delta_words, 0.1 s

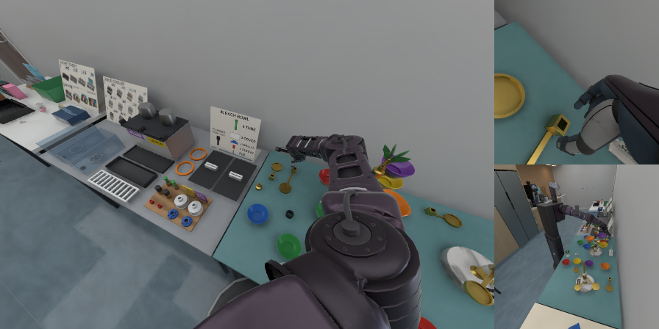R 245 648 559, 6 98 -18, 49 12 86, 28, tips 12 11 105, 13 68 105, 5 37 63, -8 34 56, -18 33 51. Base. Head -36 49. Camera 709, 0 76 65, 100 0 0

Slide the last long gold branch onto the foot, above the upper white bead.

R right 1 down 4 close 2t500502500i500498500m500500499r500500500l500500500 B500500500 E500500
